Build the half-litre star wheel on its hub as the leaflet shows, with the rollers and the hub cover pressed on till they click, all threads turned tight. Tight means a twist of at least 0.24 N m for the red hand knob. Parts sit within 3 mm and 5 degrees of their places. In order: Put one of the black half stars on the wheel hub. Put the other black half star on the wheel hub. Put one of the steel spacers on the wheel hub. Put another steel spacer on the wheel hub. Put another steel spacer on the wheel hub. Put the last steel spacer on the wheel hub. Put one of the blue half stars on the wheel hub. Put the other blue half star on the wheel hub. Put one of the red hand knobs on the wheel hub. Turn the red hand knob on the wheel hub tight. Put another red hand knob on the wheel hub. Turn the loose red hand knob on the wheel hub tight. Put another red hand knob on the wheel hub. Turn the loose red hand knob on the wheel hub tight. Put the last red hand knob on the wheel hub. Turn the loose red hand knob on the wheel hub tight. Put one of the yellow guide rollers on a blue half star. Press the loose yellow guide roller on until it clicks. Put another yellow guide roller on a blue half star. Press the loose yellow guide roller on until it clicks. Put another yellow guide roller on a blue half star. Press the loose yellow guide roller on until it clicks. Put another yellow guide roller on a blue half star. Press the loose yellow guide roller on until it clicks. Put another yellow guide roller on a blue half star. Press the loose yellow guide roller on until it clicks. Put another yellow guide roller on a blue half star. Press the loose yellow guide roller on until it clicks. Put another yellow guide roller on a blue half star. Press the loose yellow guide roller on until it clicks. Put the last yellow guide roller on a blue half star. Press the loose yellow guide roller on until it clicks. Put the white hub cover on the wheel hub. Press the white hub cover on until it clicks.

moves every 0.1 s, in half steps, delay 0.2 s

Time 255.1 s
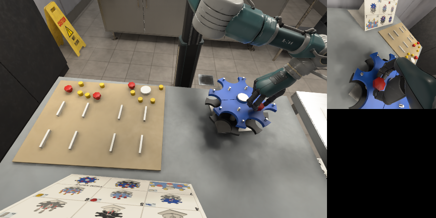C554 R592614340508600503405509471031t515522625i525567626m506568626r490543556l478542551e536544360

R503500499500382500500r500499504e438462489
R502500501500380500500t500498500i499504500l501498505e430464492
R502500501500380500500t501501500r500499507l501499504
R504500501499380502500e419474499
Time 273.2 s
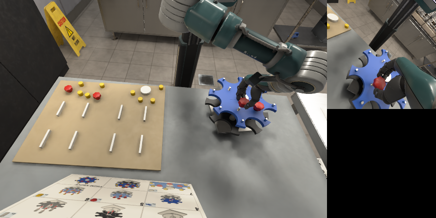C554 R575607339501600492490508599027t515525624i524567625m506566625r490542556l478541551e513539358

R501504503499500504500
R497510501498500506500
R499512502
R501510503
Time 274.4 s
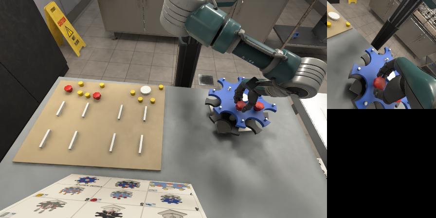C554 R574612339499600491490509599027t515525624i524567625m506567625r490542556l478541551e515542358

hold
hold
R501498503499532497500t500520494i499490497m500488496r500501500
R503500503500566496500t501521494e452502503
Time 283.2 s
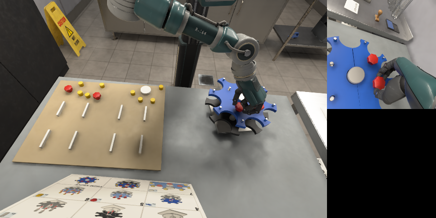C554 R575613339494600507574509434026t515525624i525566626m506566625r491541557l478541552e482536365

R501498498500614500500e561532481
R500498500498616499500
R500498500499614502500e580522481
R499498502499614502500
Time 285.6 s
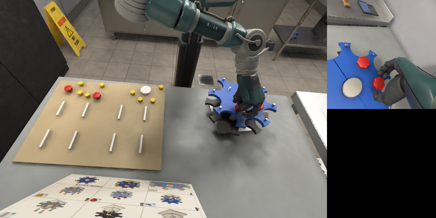C554 R575613338495600507554509416040t515519625i524574625m506573625r490540561l478540556e487536362

R503498503503424499500r500500502e504454501
R503498503501430498500l501500501
R504498501499434497500r500499501
R502500505500430500500r500499501e492556499
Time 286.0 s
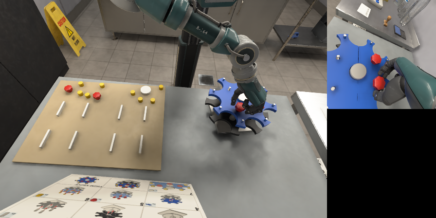C554 R575613339491600504591510459039t515520625i523574625m506574625r490541565l478540558e484530364

R500500506500422500500l500499501
R500500506500418500500
R502500507500408500500
R503498508499392502500e561536481
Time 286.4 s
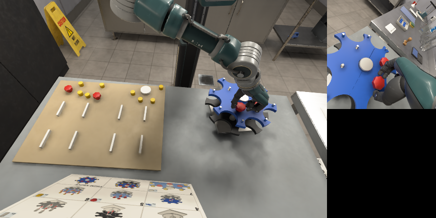C554 R575613339491600499599509508039t515520625i523574625m506574625r490540566l479539559e484536364

R502498507500382500500
R500498504500378500500e590514479
R499498504499378502500
R499498504499378502500e595496487
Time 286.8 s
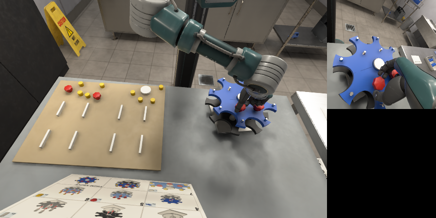C554 R575613339495600494566508575039t515520625i523574625m506574625r490540566l479539560e494544361

R499500504499382502500
R497498501499388502500e572488498
R497500501497416503500
R498498499497458503500
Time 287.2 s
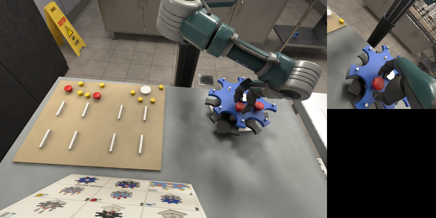C554 R575613339502600492488508599039t515520625i523574625m506574625r490540566l479539560e512544358

hold
hold
R501500503
R501500503t500505500i500496500m500495500
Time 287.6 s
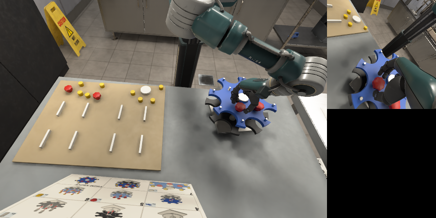C554 R574613339504600492461509592039t515520625i523574625m506574625r490540566l479539560e518543358

R499500502
Rt500505500m500495500
R499500502t500500499i500496500m500495500
Rm501500500
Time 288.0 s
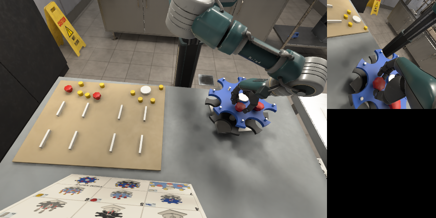C554 R574613339503600492461509592031t515523625i523570625m506569625r490540566l479539560e518543358

R501500503500502500500t501500500i500496501
R502500501500516500500t501500500i500496500
R502500501500538500500i500495500
R504500501500568500500t501507499i500497499m499496499r500500499l500500499e467506502
R506500502498596499500t501515497i499494498m499492498r500500497l501500497
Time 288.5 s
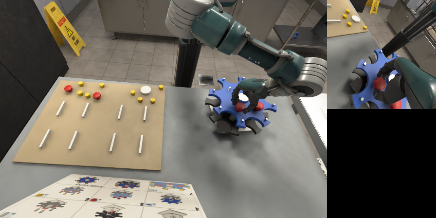C554 R574613339503600492465509593031t515522624i524567626m507569625r490540566l479539560e517543358

R507500503499614497500t502522494i498490496m499488496e422506507
R508500501499622497500i498488496r500500497l501501497e410504512
R507500498501624498500t501520494m500487495r500500497l501500497e413496514
R508500497500622500500i498488497r500500497l500500498
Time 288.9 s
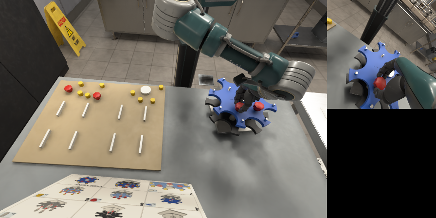C554 R574614339497600491525509596026t516526624i524565625m506569625r490540564l479539557e506545359

R506500496498616499500r500500497l500500498
R505500493496604499500t499520495m499487496r500500497l500500498e440460518
R503500493496594499500e459448512
R503500493496584499500t499520494m499488496r500501498l500501498e477446508
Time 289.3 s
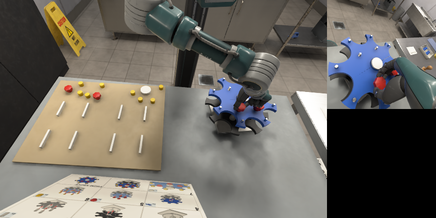C554 R574614339491600497589510544026t517526624i525565625m507568625r490540560l479539554e490542362

R501500492498576499500e492448505
R499500491498570499500e494460504
R500502494498570499500t498521494r499501499l500501499e492498503
R498502493497574501500e483530504
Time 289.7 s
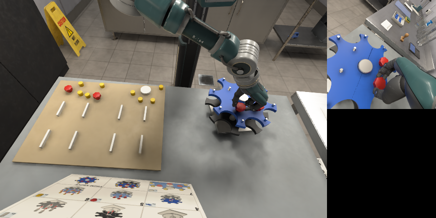C554 R575613339491600503598509485025t517525624i525564625m506567625r491541558l479540552e485532364

R497500492497580501500
R497502492497586501500t497522493i498490497r500501499l500501500
R496502494497600503500
R495500496497612503500
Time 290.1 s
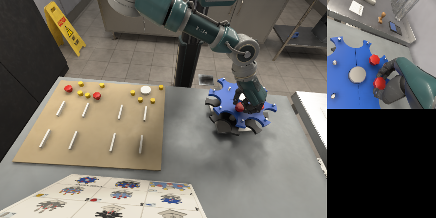C554 R575613339494600507578510438025t517525624i524564625m506567625r490541557l478541551e483534364

R495500496497620503500e566524478
R494500498497622501500
R494500500497624501500e588528482
R493500502499624502500
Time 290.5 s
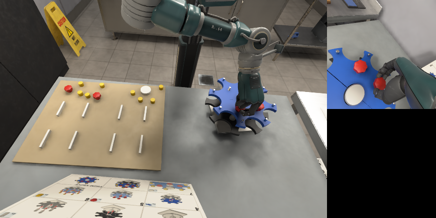C554 R576614338501599510504510401025t515525624i524563625m506567625r490542556l478542551e496542360

R494500504500622504500e583520491
R495500507500620504500e585490492
R496500509501614503500e575480495
R498498510499598502500e554498499
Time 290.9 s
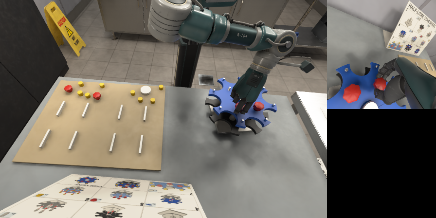C554 R575614338508599507434510426025t514525624i524563625m506567625r490542556l478542551e508546358

R498498510499560502500e530506501
R501500509e513504501
R501500509502502501500e502504501
hold
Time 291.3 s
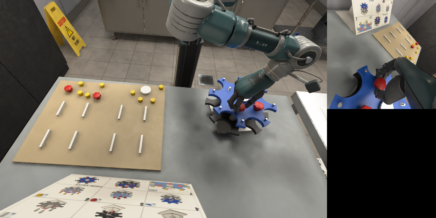C554 R574614338509600501402509483025t514525624i524563625m506568625r490542556l478542551e518544358

hold
R502498507502496501500t501516496i498494498m500492497
R502498507502490501500t500505499i499498499m500498499
R500498506500468500500t500499500i500501500m500501500
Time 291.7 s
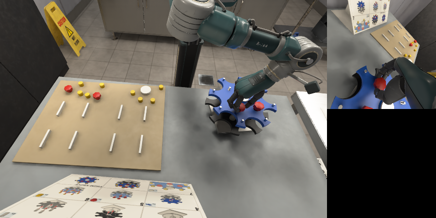C554 R574614338509600501402509485025t514525624i524563625m506568625r490542556l478542551e519544358

R500498504500444500500t499498500i500501500m500501500
R501500503499416502500t498498500i500501500m500502500e468474499
R502500501499394502500t498499500i500502500m500503500
R503500499501384503500t499496500i500506500m500504500r500499502l500499501e441462499
